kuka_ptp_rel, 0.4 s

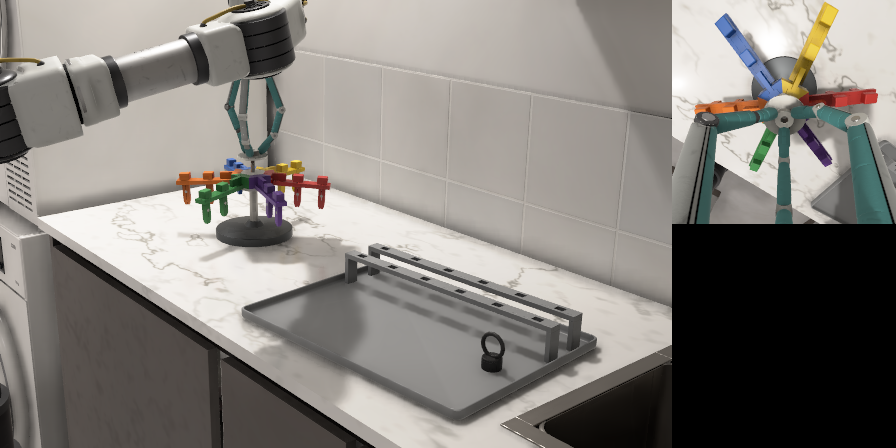R joints 105 17 -92 69 -79 96 -48, 587 19 173, -1 -1 -100, 19 -98 0, 19, tips 0 -15 199, 14 8 199, -13 8 199. Torso joints 352. Base. Camera -357 -1445 588, 59 75 -31, 79 -62 0

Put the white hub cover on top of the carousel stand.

PTP_REL {A1 -1.66, A2 0.14, A3 -0.76, A4 0.88, A5 -1.16, A6 -1.60, A7 0.47}
GRIP(3.5)
